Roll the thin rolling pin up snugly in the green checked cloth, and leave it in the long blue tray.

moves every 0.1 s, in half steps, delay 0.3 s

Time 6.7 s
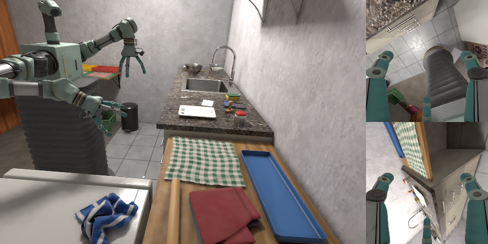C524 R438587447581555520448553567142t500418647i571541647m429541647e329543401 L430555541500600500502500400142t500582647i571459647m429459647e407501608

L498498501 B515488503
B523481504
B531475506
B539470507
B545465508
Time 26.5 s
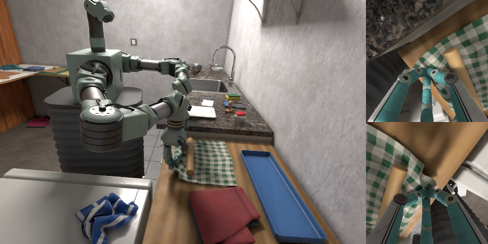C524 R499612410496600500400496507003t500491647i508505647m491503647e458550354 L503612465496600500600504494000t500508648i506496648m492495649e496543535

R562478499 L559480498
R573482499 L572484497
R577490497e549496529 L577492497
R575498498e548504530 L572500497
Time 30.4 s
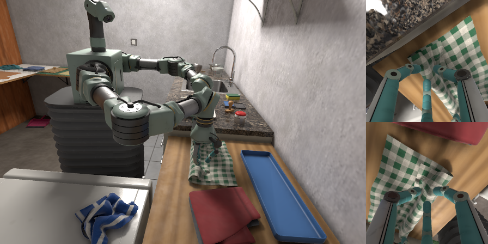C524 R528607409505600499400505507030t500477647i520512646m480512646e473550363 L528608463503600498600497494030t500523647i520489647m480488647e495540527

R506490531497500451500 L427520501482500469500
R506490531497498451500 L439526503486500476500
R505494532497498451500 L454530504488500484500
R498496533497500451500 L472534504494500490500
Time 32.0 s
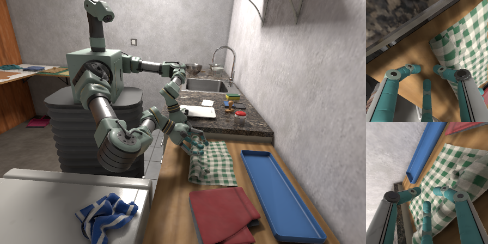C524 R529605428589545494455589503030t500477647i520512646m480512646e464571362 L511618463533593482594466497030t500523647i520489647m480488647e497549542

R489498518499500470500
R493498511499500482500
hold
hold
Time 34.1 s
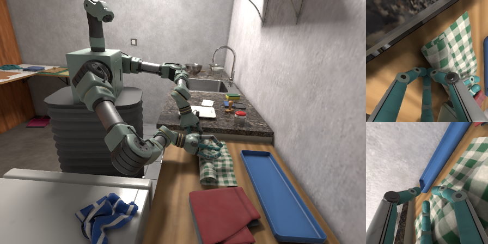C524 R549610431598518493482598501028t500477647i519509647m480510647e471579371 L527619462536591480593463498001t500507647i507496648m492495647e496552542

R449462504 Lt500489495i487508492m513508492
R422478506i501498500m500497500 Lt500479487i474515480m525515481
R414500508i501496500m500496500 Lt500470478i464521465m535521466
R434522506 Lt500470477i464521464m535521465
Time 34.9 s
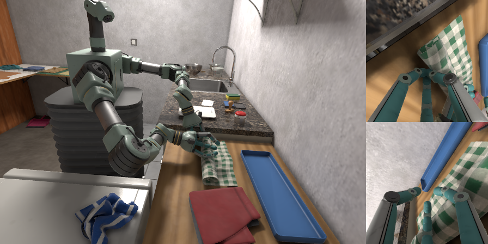C524 R543608431598518494482598501030t500477647i520513647m480512647e468580369 L530619462538590479592461498000t500505647i505496647m495496647e496552542

R586506497m500505500e536480518 L538498499496500493500
R601506495i499506501 L547498498495500491500
R605510494i499507501m500506501 L550498499495500491500
R596514495m500507501 L546498499495500491500
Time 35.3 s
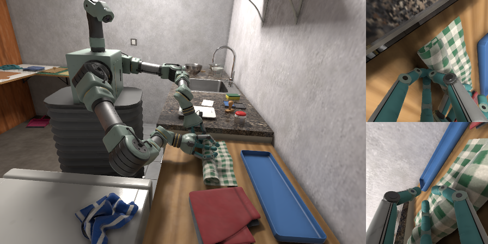C524 R545610431598517493483599501027t500477647i520507646m480507646e470580370 L531619462539590479592460498000t500504647i505496647m495496647e496552542

R580512495i499506500 L538498499496500493500
R552498498i500505500m500505500 L523498500497500495500
R522482499 L513500502m535521466
R490464503m500501500
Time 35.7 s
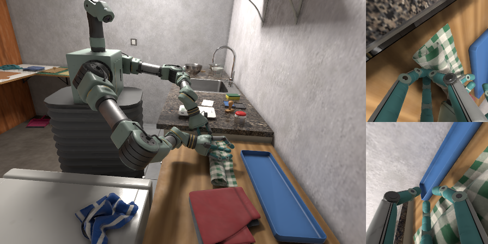C524 R560610430598518493482598501028t500477647i520510647m480510647e476577374 L538619461542588477590456499000t500504647i505496647m495496647e496554542

R459454505i501498500m500497500
R428462507i501497500
R412476507i501497500m500497500e473502477
R427490505i500498500e478504483
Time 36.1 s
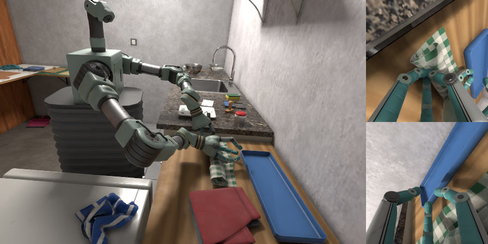C524 R568610430598518493482598501032t500477647i519515647m480515647e478576375 L543619461544586475589454500000t500504647i505496647m495496647e496555542

hold
hold
hold
hold
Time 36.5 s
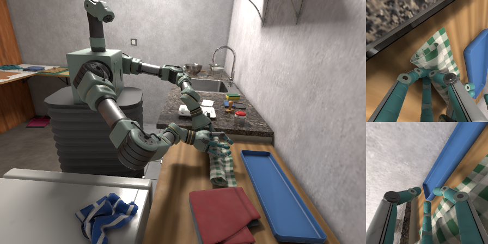C524 R556605430598518494482598501030t500477647i520512647m480512647e474575371 L542619461545586475589454500000t500505647i505496647m495496647e496555542

hold
hold
hold
hold
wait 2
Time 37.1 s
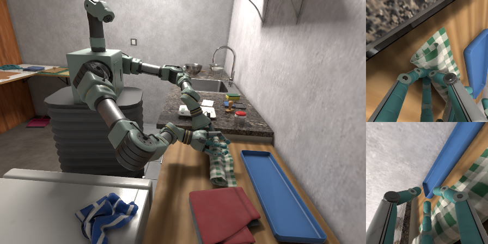C524 R554605430598518494482598501030t500477647i520512647m480512647e473576371 L543619461545586475589454500000t500505647i505496647m495496647e496555542

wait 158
R481510504
R470524504
R468534505
R483532503
R514518501
R543508498 L503498501
R571502496 L512498497499500498500
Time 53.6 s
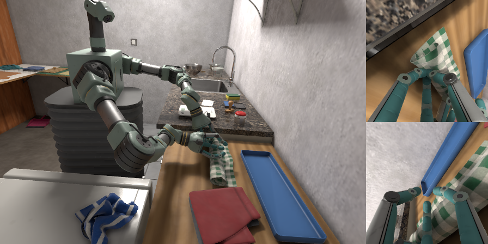C524 R552608431598518494482598501030t500477647i520512647m480512647e472578371 L543619461545586475589454500000t500505647i505496647m495496647e496555542

R592500495i499503500m500504500 L527498494497500495500
R604502495i499504500e546480531 L538498494496500493500
R605506494i499505500m499505501 L545498495495500491500
R601512495i499505500m499506501 L547498498495500491500
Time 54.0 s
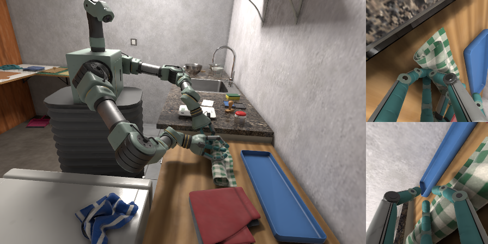C524 R556610430598517493483599501028t500477647i520508647m481509646e473578372 L543619461545586476589454500000t500505647i505496647m495496647e496555541

R591516498i499505500 L544498500495500491500
R566508499i499505500m499506501 L531496501
R537494500m499506500 L517496502t500477484i471518474m529517475
R512472500 Lt500482488i477514481m523513482
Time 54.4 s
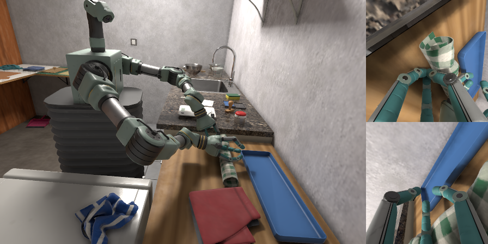C524 R572610429598518494482598501028t500477647i520510646m481509646e480575377 L550619459548584474587450501000t500505647i505496647m495496647e496557540

R498456501 L500496500499500498500t500488492i483510487m517509488
R494456501i501498500m500498500 Lt500493495i490506493m510505493
Ri501497500m500496500 Lt500498498i495502497m504502497
Li495502497
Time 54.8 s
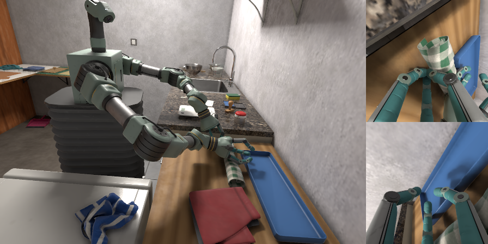C524 R581610429598519494481598501031t500477647i519514646m480515647e483574380 L554619460550582473586448501000t500505647i505496647m495496647e496558539

hold
hold
hold
R495494503500500504500t500491500i507504500m493504500 Lt500491495i489506493m511506493
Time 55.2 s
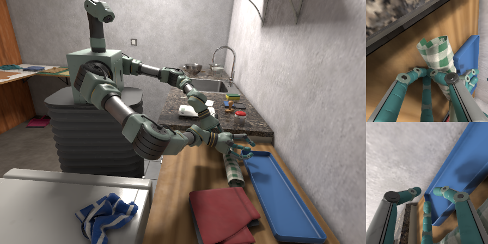C524 R580606429598518494482598501030t500477647i520512646m480512647e483572379 L554619459550582472585448502000t500507647i506496647m493496647e496558539

R492492502500500512500t500483500i514508500m486508500 Lt500480488i476514481m524514482
R486488504502500524500t500476500i521512500m479512500 Lt500471480i466520467m534520468
R480486505501500534500t500479500i519511500m481511500 Lt500471479i465520466m534520467
R473484506503500542500i513507500 Li466521466
R472482507502500547500e516434495 Lt500475482i468519470m531519471
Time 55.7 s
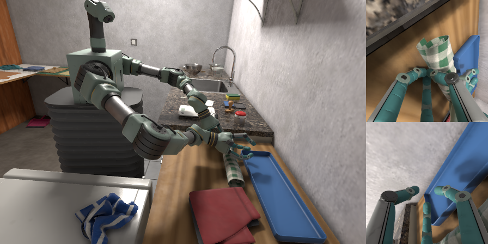C524 R580605429598520493480598501043t500470647i525515647m475515647e483571379 L554619459550582472585448502000t500506646i506496647m494496646e496558539

R470482508503500549500 Lt500481487i475515479m525515480
R472482507504500551500 Lt500488492i482511487m518510488
R470484508504500551500 Lt500494496i490506494m510505494
R470484508504500551500 Lt500499499i496502498m503502498
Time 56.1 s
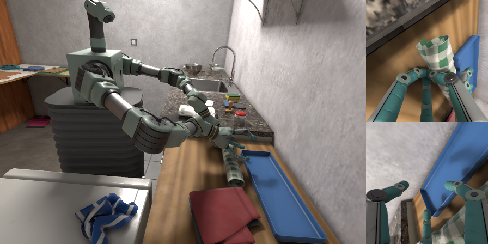C524 R577604429592539494461592502084t500449647i543525647m457525647e484564377 L554619459550582472585448502000t500504645i505496646m495496646e496558539

R470488508502500552500 Li496502498
R470492508503500554500 Lt500498498
R472500507503500554500 Li496502497m504502498
R472504507504500551500 Lt500492496i490506493m510506494
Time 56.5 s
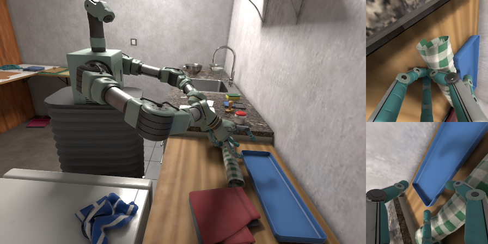C524 R573603430578562495438578504086t500449647i544525647m456526647e486554376 L554619459550582472585448502000t500506646i506496647m494496647e496558539

R473508509504500551500 Lt500481489i476514481m523513482
R472510507504500551500 Lt500472480i466520468m533519468
R472512507504500551500 Lt500472480i466520467m534520467
R472512507504500551500 Lt500475482i469518471m531518471
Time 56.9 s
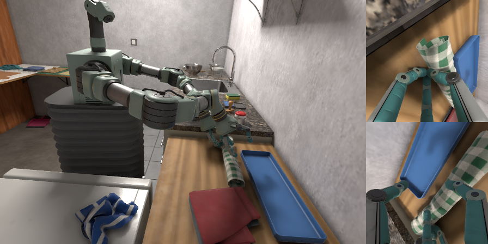C524 R568603431557582496418557505086t500449647i544525647m456526647e489546379 L554619459550582472585448502000t500507646i506496647m494496647e496558539

R473512509503500549500 Lt500482488i475515480m524514480
R474510508504500546500 Lt500488493i482510488m517510488
R479506508501500538500 Lt500495496i490505494m509506494
R482504506503500529500 Lt500500499i497502498m502502499
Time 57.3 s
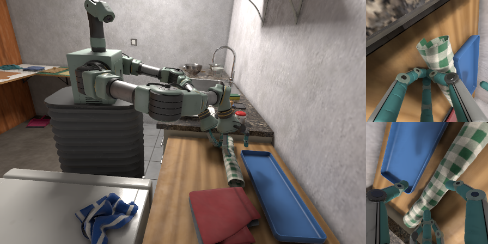C524 R563606432533595498406533506086t500449647i544525647m456526647e493543384 L554619459550582472585448502000t500504645i505496646m495496646e496558539

R489500504500500516500
Li497502498
Lt500496499i496502498m504502498
Lt500486493i483510488m517510488
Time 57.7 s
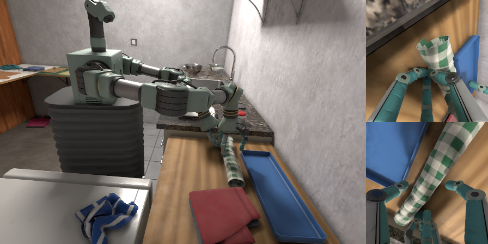C524 R559608433510599499401510506086t500449647i544525647m456526647e497542390 L554619459550582472585448502000t500507645i506496647m494496646e496558539

Lt500476485i471517475m529517475
Lt500471479i466520466m534520467
R498502501 Lt500472480i466520467
R497508499500502500500 Lt500475482i469519471m531518471
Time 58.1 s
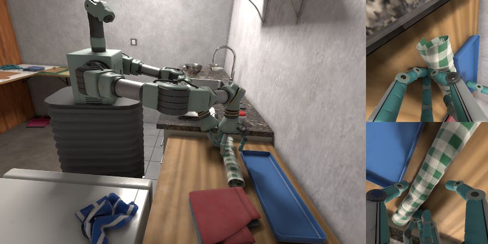C524 R559608433507600499400507506086t500449647i544525647m456526647e498542391 L554619459550582472585448502000t500506646i506496646m494496646e496558539

R497522499500504500500 Lt500482488i475515480m524514480
R496536498 Lt500488492i482511487m517510487
R499546498500504500500 Lt500495496i490506494m509505494
R499550498 Lt500500499i497502498m503501498
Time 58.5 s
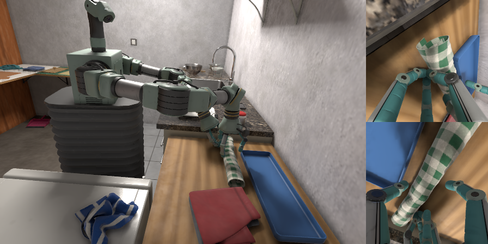C524 R559609433507600499400507507086t500449647i544525647m456526647e498542391 L554619459550582472585448502000t500504645i505496646m495496646e496558539

R500542500 Lm503501499
R498532501
R499518503 Li496502498
hold
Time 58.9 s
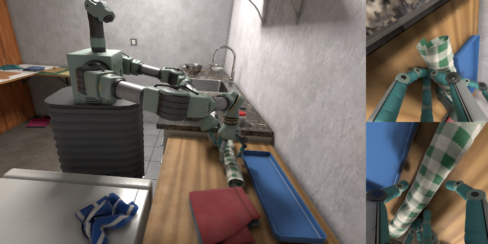C524 R559616432507600499401507509086t500449647i544525647m456526647e498546392 L554619459550582472585448502000t500507645i506495647m493496646e496558539

hold
hold
hold
Rt500508500i493496500m507496500 Lt500497499
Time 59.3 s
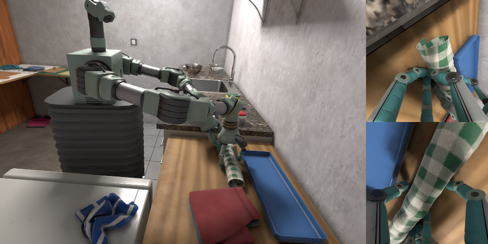C524 R559620432507600499401507509086t500449647i544525647m456526647e498549392 L554619459550582472585448502000t500507645i506495647m493495647e496558539

Rt500512500i490494500m510494500
Rt500512500i490494500m510494500
Rt500512500i489494500m510494500
Rt500513500i489494500m511494500
Rt500513500i489494500m511494500
Rt500507500i490494500m510494500
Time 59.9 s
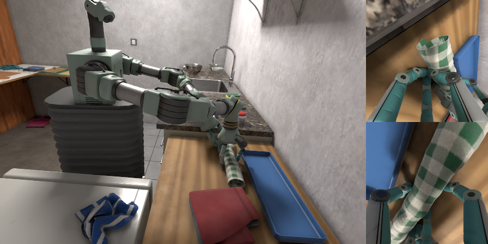C524 R559620432507600499401507509067t500459647i536521647m464521647e498549392 L554619459550582472585448502000t500507646i506495647m493495647e496558539

Rt500503499i495496500m505496500 Lt500494498i492504496m508504496
Ri495495499m505495499 Lt500489495i486508492m514508492
Rt500511497i493494497m507494497 Lt500486493i482511489m517510489
Rt500516495i488491494m512491494 Lm517510489
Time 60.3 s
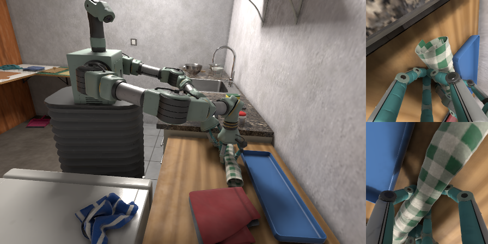C524 R559620432507600499401507509046t500469648i526517648m474517647e498549392 L554619459550582472585448502000t500507646i506495647m493495647e496558539

Rt500519494i484489492m516489492
hold
Ri490490495m510490495 Lt500487493m517510489
Rt500518494
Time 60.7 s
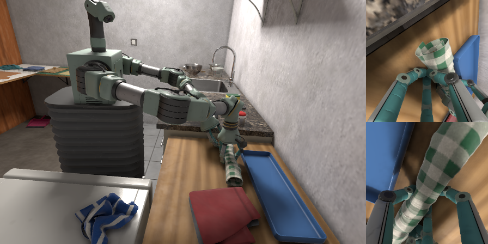C524 R559620432507600499401507509039t500469648i521516647m479515646e498549392 L554619459550582472585448502000t500505646i505495647m494496647e496558539

Ri494490496 Lt500486493i483512488m517511489
Rm506490496 L495496503
L490496503t500486493
L481494504
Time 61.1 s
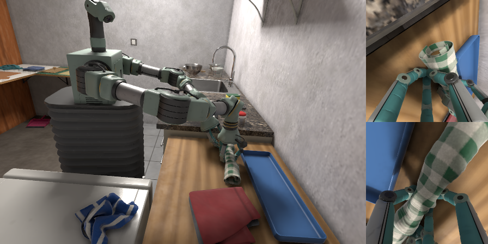C524 R559620432507600499401507509031t500470648i514515644m486514644e498549392 L554619459550582472585448502000t500505646i505495647m494496647e496558539

L471492505
L463488503
L456482504t500489494i486510491m514509491
L454468504t500496498i494504497m506504497
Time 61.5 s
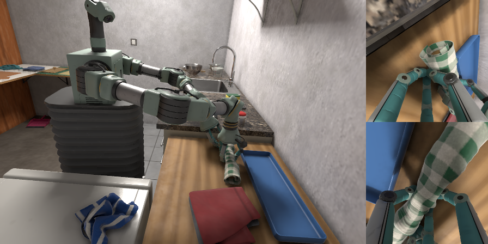C524 R559620432507600499401507509031t500470648i514515644m486514644e498549392 L554619459550582472585448502000t500505647i505496647m494496647e496558539

L452452505m506503497
R497492502 L452436505t500497498m506503497
R497486502 L450428506i494504496
R498470501 L448422509
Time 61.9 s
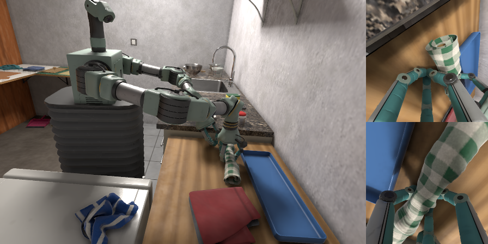C524 R559620432507600499401507509031t500470648i514515644m486514644e498549392 L548617460550582472585448502000t500505647i506495648m494496647e496556542

R497452499 L444424514
R505436493500500496500e501464497 L439428522
R515426482500500493500 L435432528e498444529
R532430463499498487500i494489496 L435434531
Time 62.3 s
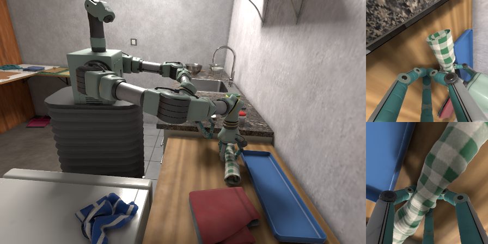C524 R559619432507600499401507509030t500470648i514515644m486514644e498549392 L540607460551582472585448502000t500506647i506495648m493495648e497548545

R550440443500498479500 L434436534
R565456428498496473500 L435438531m506503497
R575470417498496469500 L435442531
R576482412497496467500 L444448528
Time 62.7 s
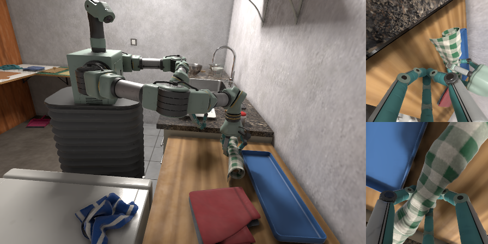C524 R562609430510600499401510509030t500470648i514515644m486514644e497543391 L531596464551582472585448502000t500506647i506495648m493495648e497539550

R577494409497496467500 L456458523
R573506411497496467500 L471472517
R571514415497496467500t500518494m506490496 L483484510m505503497
R562516427497496471500 Li495504497
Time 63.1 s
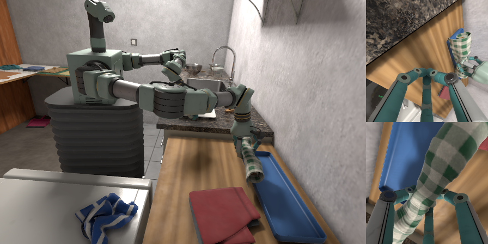C524 R573604417525597499403525506030t500470648i514515644m486514644e495543387 L521587469551582472585448502000t500506647i506495648m493495648e495531555

R548512442498496476500
R531508461
hold
hold
